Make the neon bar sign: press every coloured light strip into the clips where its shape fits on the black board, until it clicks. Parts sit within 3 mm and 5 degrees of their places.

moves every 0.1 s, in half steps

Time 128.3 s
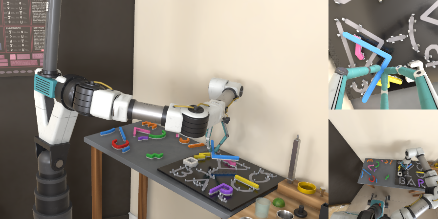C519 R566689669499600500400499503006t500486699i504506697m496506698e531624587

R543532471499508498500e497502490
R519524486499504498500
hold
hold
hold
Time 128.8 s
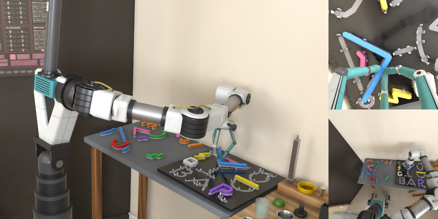C519 R572694665500600500400500507006t500486699i504506697m496506698e531624585

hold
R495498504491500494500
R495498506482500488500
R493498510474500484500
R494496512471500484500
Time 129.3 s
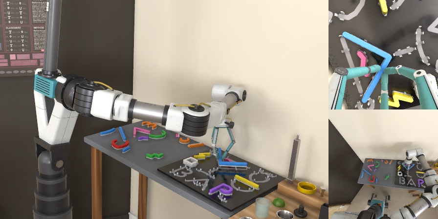C519 R571695665506599490400506507006t500486699i504506697m496506698e532624589

hold
R495496504488500494500
hold
hold
R497496500
hold
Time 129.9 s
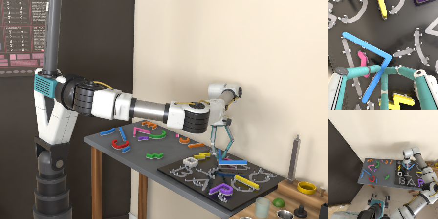C519 R571694666509598483401510506006t500486699i504506697m496506698e532623594

R497502500
R496512501497500500500
R496518501
R496520501
R496516501
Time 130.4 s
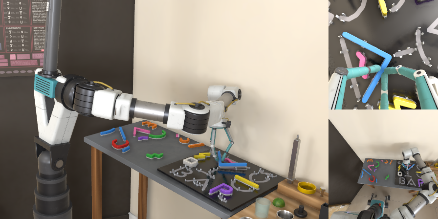C519 R571698666509598482401510506006t500486699i504506697m496506698e532624595

R496514501
R496510501
R498508501
R497506500
hold
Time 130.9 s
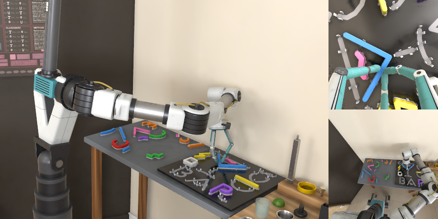C519 R571699666509598482401510506006t500486699i504506697m496506697e532625596

hold
R497502500t500510497i492494496m508493496
R497500500t500501500i500500501m500500501
Rt500499500i501501500m499501500
R497498500t500498500i501501500m498501500
R497492500i501500499
R497482500t500498500i502501500m498501500
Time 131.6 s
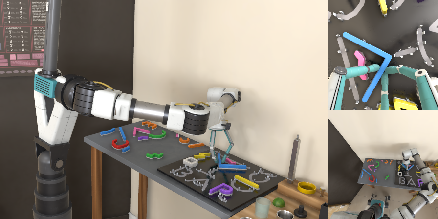C519 R571699666509598482401510506011t500483699i506507697m494507698e532625595

R497472500t500492500i510504501m489505501
R497466500500498500500t500486500i517507501m483507501
R502472499502488503500t500483500i520509501m480509501
R509480499503476508500t500487500i515507501m485507501
R518488497507458510500t500495500i509504501m491504500
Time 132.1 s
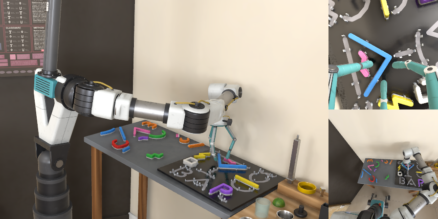C519 R572695666508598483400509500053t500465699i527517699m473517699e532623595

R522492496509444513500t500499500m496501500
R526494496512434513500
R526496496514432512500
R529498496514430509500
R528500497516432508500
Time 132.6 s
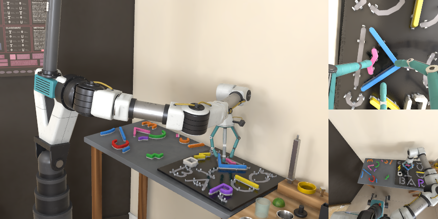C519 R577694666504600494409502458059t500464699i531518700m469518699e532623591

R524502495514442505500
R516504495510456503500
R509502499506472501500
hold
hold
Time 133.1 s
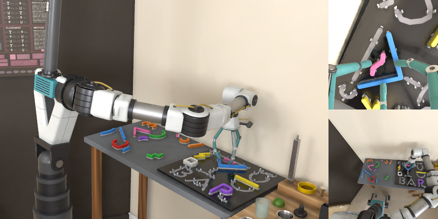C519 R581695666502600502426503433059t500464699i531518700m469518699e531624588

R497498500
R497504500
R497510500
R497518500
R496522501
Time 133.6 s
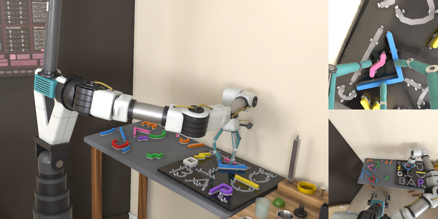C519 R581697666502600502426503432059t500464699i531518699m469518699e531625588

R496528501
R497532500m499500501
R497534500
R499532498m497501502
Ri499501502
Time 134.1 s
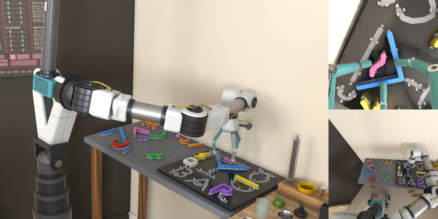C519 R581697666502600502426503432059t500464699i533518698m471518698e531625589

Rm496501503
Ri498501503
hold
R499524498t500505500i496499502m502498502
R499516498t500511500i492496501m508495501
R489500505502494499500i490495501
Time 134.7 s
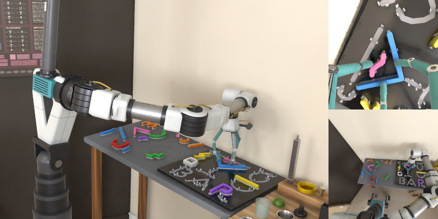C519 R581697666502600501426502432055t500469699i532518699m470518698e532625590

R471482518502484499500t500504500m508495501
R445472540502466499500t500502500i490496500m504498500
R414466565500448497500i496498500m502498500
R391472581500434497500t500504499i496498499m504497499
R380484590499426498500t500510497i488493496m514492496e506496545
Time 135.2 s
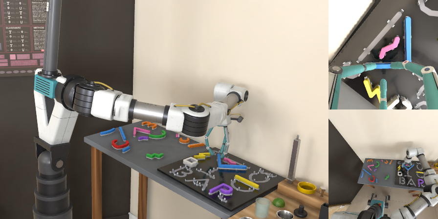C519 R570693675502600502446503416037t500476699i521512699m478513699e532624592

R378494594497424500500t500501500i498499500m501499500
R378496594497424500500t500496502i504502502m496502502
R376498592498424501500
R376498592498424501500m497502501
R376496592498424501500
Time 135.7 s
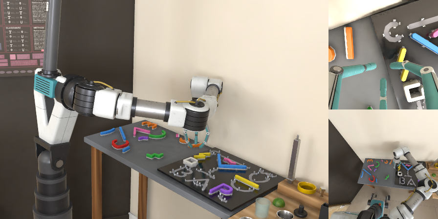C519 R545693695502600501498501400036t500475700i521512700m479512700e533625605

R378496594498424501500
R379498592500424500500
R379500592500424500500
R378498591500424500500
R376498592498424501500
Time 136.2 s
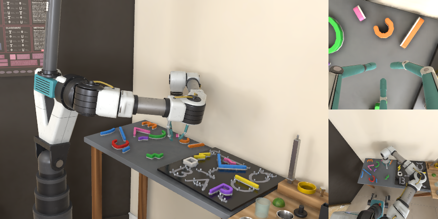C519 R520693714501600501551500414037t500475700i522512700m478512700e531626626

R376498592498424501500
R379498592500424500500
R379498592500424500500
R379496592500424500500
R378500591500426500500
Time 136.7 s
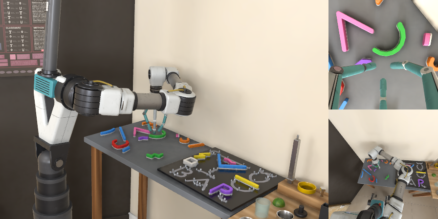C519 R495693734501600500589500454037t500475700i522512700m478512700e523626650

R378506591500426500500
R389514583500432500500
R406524571500440500500
R432528552501456502500
R458526531501474502500
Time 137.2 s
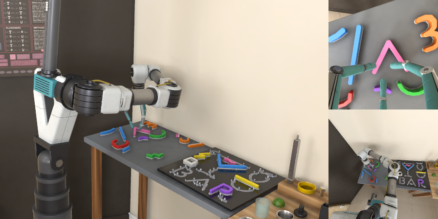C519 R474696751500600500600500499037t500475700i522512700m478512700e509626669

R479518512
R491508504502496499500
R496502501
hold
hold
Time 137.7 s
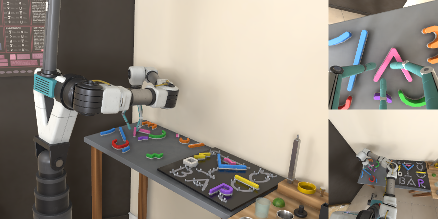C519 R472699752500600500600500504037t500475700i522512700m478512700e508628671

hold
hold
R499512498t500506500i495497500m505497500
R500526497498500501500
R500530497t500506500i495497500m505497500
R502522499t500506500i495497500m505497500
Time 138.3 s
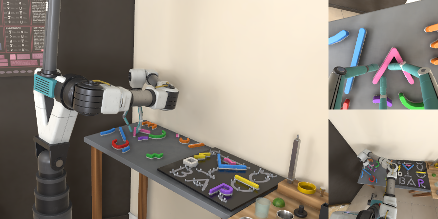C519 R472702752500600500600500504024t500482700i516509700m484509700e508629670

R499512498t500506500i495497500m505497500
Rt500506500i495497500m505497500
R497502500t500501500i495497500m501499500
Ri494496499
Ri494496499
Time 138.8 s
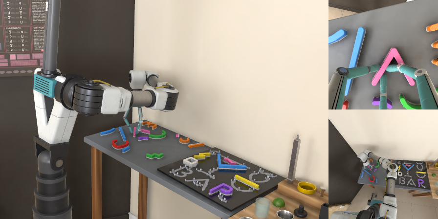C519 R473704752500600500600500504016t500485700i510507700m487508700e508630670

Rt500504499i497497499m503498499
Rt500511496i491493496m511493496
R497496500t500518493i483489492m518489492
R497488500t500521492i478485489m520487491
R497476500i483484490m515486492
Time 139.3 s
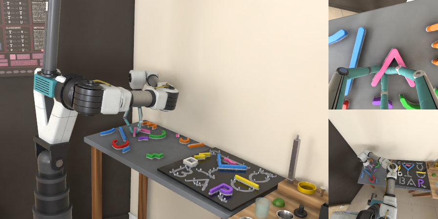C519 R472703752500600500600500504007t500487699i504507699m494507698e508630670

R499454496502502499500i485483491m513486493
R505438486500504500500t500519493i486483491m512486493
R522428459500514500500i487483492m512485493
R542432425500524500500
R562450391500534500500i487482492
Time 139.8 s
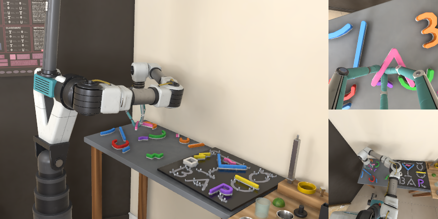C519 R477691744500600500600500495006t500487699i504506698m494506698e513625665

R572468371500540500500
R578484359498544501500i488482492m511485494
R579494356498546501500
R579498356497546500500i490482492m509485494
R579498356497546500500
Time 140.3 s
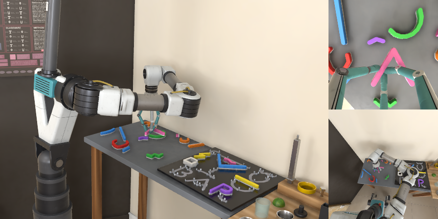C519 R493689715500600501593501464006t500486699i504505698m495505698e528625637

R579498356497546500500
R579498356497546500500i491482493m508485494
R579498356497546500500
R579498356500546500500t500521492i492481493m507485495
R579498356500546500500
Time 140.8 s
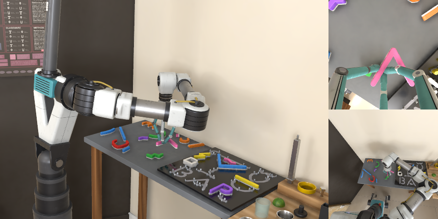C519 R510689685500600501576501435005t500485699i504504698m495504697e533624603

R579498356497546500500e480480332
R579496356497546500500i493482493m505485495
R579496356497546500500
R579496356500546500500
R579498356499546498500
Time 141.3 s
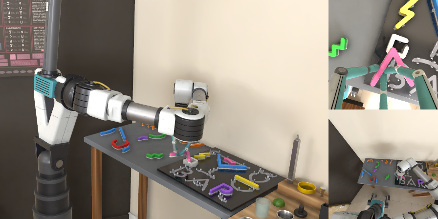C519 R527689655499600501551501414005t500485699i504504698m495504697e526620569

R580502358497546500500
R576506363497544500500
R566516380497540500500
R553524402499532498500
R533526437499520498500i494483494
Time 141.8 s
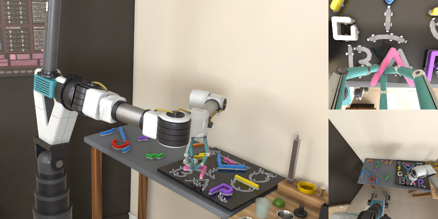C519 R542692629499600500524500403005t500485699i504504698m495504697e513616547

R517522465499510498500
R505512486
hold
hold
hold
R495498496505500489500
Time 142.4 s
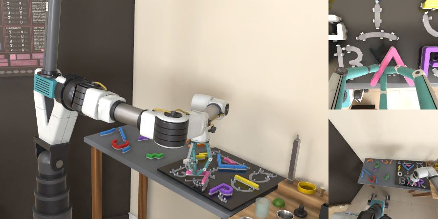C519 R543695626500600499522499402006t500485699i504504698m494504697e511615544

R494500492508498480500t500523491
R494508492508498480500
R495514496
R497520500
R498520501
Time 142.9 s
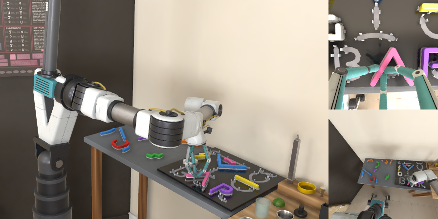C519 R543697626510599503523501403006t500485699i504504698m494504697e507614540

R497516500
R497512500
R498510501
R497506500
Rt500524491m504485496
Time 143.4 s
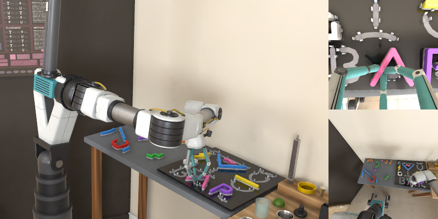C519 R544700625510599503523501403006t500485699i504504698m494504697e507614540

hold
hold
R497500500t500512496i496492497m502493498
R497498500t500499500i500500501m501500500
Ri501500500m499500500
R497496500t500499500i502501500m498501500
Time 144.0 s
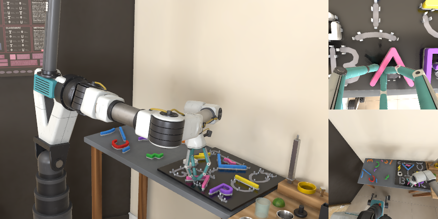C519 R544700625510599503523501403008t500482700i505505699m494504697e507614540

R496492501t500499499i502501499m497501500
R496484501t500498500i502501500
R496474501t500492500i513506501m488506502
R498468501501502502500t500487500i517508501m484508502
R503472500502516503500t500490500i516508501m485508502
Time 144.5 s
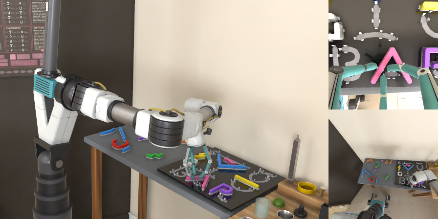C519 R543697625509600503522501403031t500474699i517510699m483510699e507613540

R507482503504532505500t500497500
R512490503505554506500
R518494504504572509500t500501500
R522496504504584509500i501500500
R521498505504586512500
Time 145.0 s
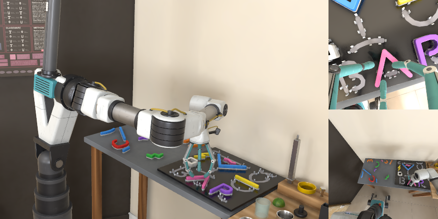C519 R546695626505600503484504401046t500471699i525515699m475514699e508614541

R517498503503574510500
R512500503502558506500
R506500501501536504500
hold
R498504501
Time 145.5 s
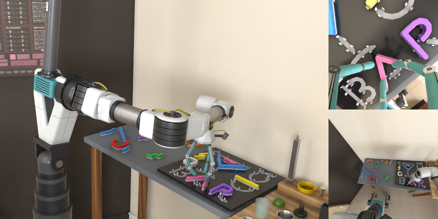C519 R549695626501600504447504415046t500471699i525515699m475514699e510615543

R498510501
R498518501
R497522500
R497526500
R497530500i500500501m499501501
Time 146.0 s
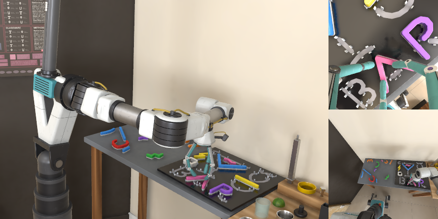C519 R549697626501600503447504415046t500471699i526515698m475514698e510615544

R498530501i500500502
hold
Ri500500503
Rm498501503
Ri500500504
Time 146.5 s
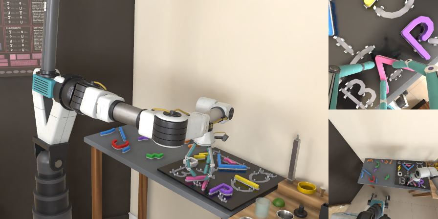C519 R549697626501600502447503415046t500471699i526515698m475514698e511616544

hold
R497522500t500505500i498499502m502499502
R497514500i497499501
R490498507503496500500i497499501m503499501
R480478520504490499500i497499501m503499501
R456466544507482503500
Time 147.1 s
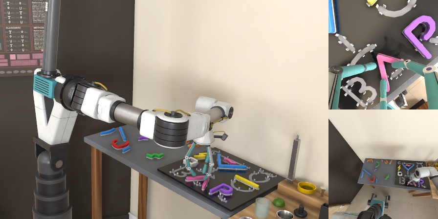C519 R548696628501600503449503414039t500475699i524514699m478513699e511616544

R428460572510470503500i497498500m501499500
R406468592510462507500
R396482605510458507500e536510546
R394492609513458508500
R394494609512456506500
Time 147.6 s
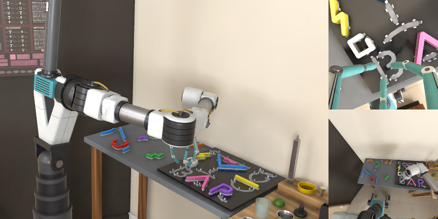C519 R529692649495599510474509404037t500475699i522512699m478513699e517618552

R393496607514456505500
R393498607514456505500
R393502607516458505500
R394506606516458505500
R402514596515462504500e529524580
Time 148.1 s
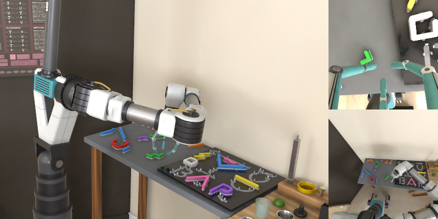C519 R507692672487598517504518402037t500475699i522512699m478513699e526623569

R414524579512466503500
R434528555510476503500
R458526531506486501500
R478516514
R491508504503498500500
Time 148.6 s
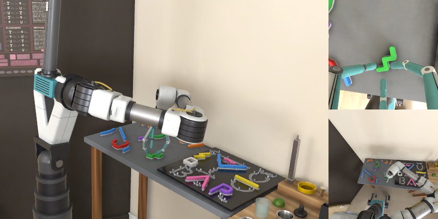C519 R496697681484597520517523404037t500475699i522512699m478513699e529627581

hold
hold
hold
hold
R496514498499500498500t500505500i496498500m504498500
R495530496
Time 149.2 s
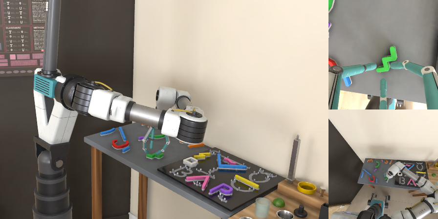C519 R496698681483596521517523404035t500477699i521512699m479512699e529627580

R495536496t500505500i496498500m504498500
R496528498t500505500i496498500m504497500
Rt500505500i496498500m504497500
Rt500505500i496498500m504498500
Rt500505500i496498500m504498500
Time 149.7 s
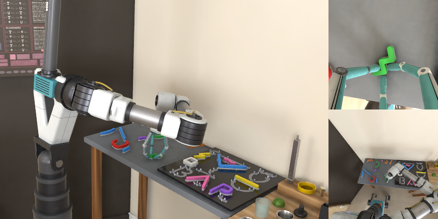C519 R496703681484597520517523404019t500485699i515508699m486508699e529629580

Rt500505500i496498500m504498500
Rt500501500i496498500m504498500
Rt500503499i496497499m504498499
Rt500510496i488493495m512493495
Rt500517493i481488491m519489491
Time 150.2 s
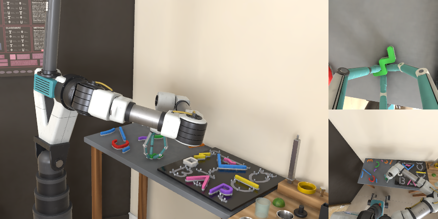C519 R496703681484597520517523404014t500488699i512507699m488507699e529629580

R498488501t500518493i478487490m521487490
R498476501i479487491
R506454498500502500500t500516494
R520438493497504500500
R560434484497514500500
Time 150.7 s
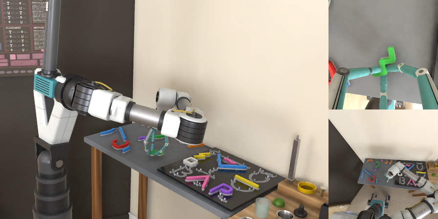C519 R497698680484597520517523404011t500490698i511507699m489507699e529627579

R600440474497524500500
R635460464497534500500
R651476460496538498500
R658488459498538497500e484478455
R660494458498538497500
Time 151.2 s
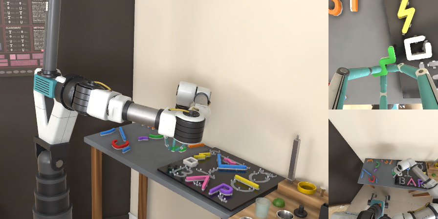C519 R524690674489597521495520402011t500490698i511507699m489507699e526622570

R660496458498540497500
R660496458499540498500
R662498457499540498500
R662498457500540497500i480486490
R659496457500540497500
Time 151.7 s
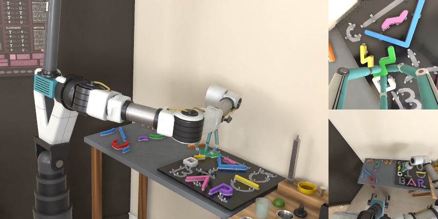C519 R559690665495597522468520407011t500490698i511507699m489507699e525621567

R659496457500540497500
R660496458500540497500
R658496459502540496500
R658500459502540496500
R654502460502538496500
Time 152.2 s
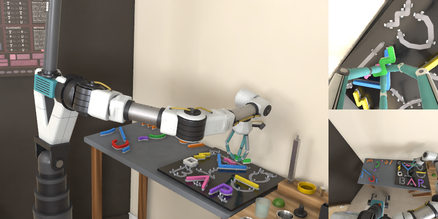C519 R593690656502597524443521420011t500490698i511507699m489507699e528622575

R637510465502534496500
R613516472502528496500
R575518480502520496500
R542516489
R516508495500506497500
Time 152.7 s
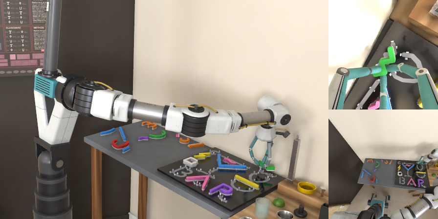C519 R616693650507597525430522433011t500490698i511507699m489507699e531623588

hold
hold
hold
hold
hold
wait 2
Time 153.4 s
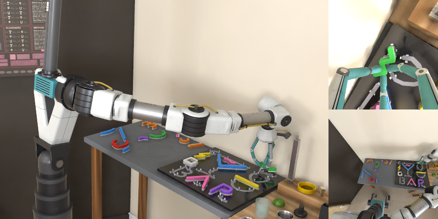C519 R617694650508597524429523433011t500490698i511507699m489507699e531624588

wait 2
R494506502497502500500
R495516504494506499500
R495520504
R497518502496504501500t500515494i480485490m520486490
R497516500
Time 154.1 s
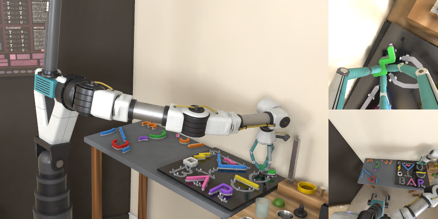C519 R617698650508597522427521435011t500489698i511507699m489506699e532624590

R497512500
R496510498
hold
R494502499
Rt500516495i481487491m520488491
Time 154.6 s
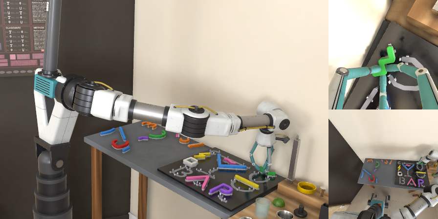C519 R617700650508597521427520435011t500488698i511506698m489506698e532625590

hold
hold
R497496500t500508497i490493496m510494496
R497494500t500500499i500500501m500500501
Rt500499500i501501500m499501500
R496492501t500499500i501501500m499501500
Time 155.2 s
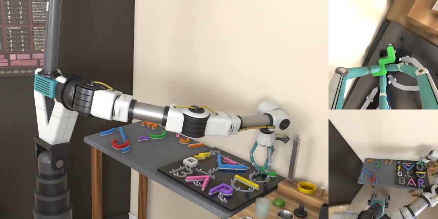C519 R617700650508597521427520435015t500486699i513507699m488506699e532625591

R496488501t500499500i502501499m499501499
R496482501t500498500m498501500
R494472499t500490500i507504500m493504500
R496468498502498499500t500488501i508505501m491505501
R499472496502494496500m492505501
